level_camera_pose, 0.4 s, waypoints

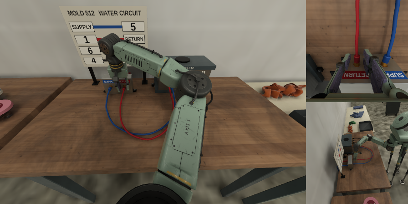R -173 348 545, -1 97 24, -100 0 -4, 36. Base. Head -2 40. Camera 416, 0 64 76, 100 0 0
R457587386499597524400500496036 B500500500 E500500

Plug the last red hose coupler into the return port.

R457577375499596527400500496036
